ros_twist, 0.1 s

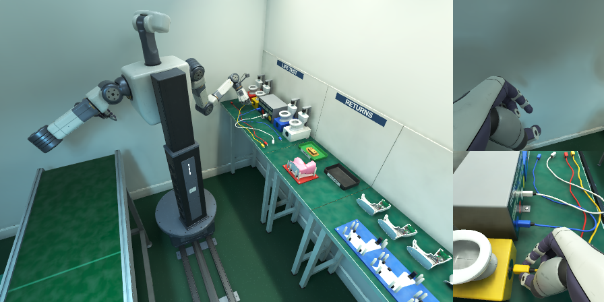R 118 -709 44, -7 -59 -80, -86 45 -26, 0, tips 13 36 124, 16 56 126, 7 45 63, -10 43 56, -22 42 51. L 400 202 125, -10 -57 -82, -98 17 0, 12, tips 15 -28 124, 15 -65 125, 6 -44 74, -10 -40 66, -22 -39 59. Base. Camera -1088 403 894, 63 -46 -63, -60 -80 -2

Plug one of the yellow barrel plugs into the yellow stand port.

right_twist: {linear: {x: 0.005, y: -0.017, z: -0.002}, angular: {x: 0.03, y: -0.04, z: -0.19}}
right_gripper: {position: 0.000}
right_thumb: {thumb_x: 0.000, thumb_y: 0.000, thumb_z: 0.000}
right_index: {index_x: 0.000, index_y: 0.000, index_z: 0.000}
right_middle: {middle_x: 0.000, middle_y: 0.000, middle_z: 0.000}
right_ring: {ring_x: 0.000, ring_y: 0.000, ring_z: 0.000}
right_little: {little_x: 0.000, little_y: 0.000, little_z: 0.000}
left_twist: {linear: {x: 0.000, y: 0.000, z: 0.000}, angular: {x: 0.00, y: 0.00, z: 0.00}}
left_gripper: {position: 0.012}
left_thumb: {thumb_x: 0.000, thumb_y: 0.000, thumb_z: 0.000}
left_index: {index_x: 0.000, index_y: 0.000, index_z: 0.000}
left_middle: {middle_x: 0.000, middle_y: 0.000, middle_z: 0.000}
left_ring: {ring_x: 0.000, ring_y: 0.000, ring_z: 0.000}
left_little: {little_x: 0.000, little_y: 0.000, little_z: 0.000}
cmd_vel: {linear: {x: 0.000, y: 0.000}, angular: {z: 0.00}}
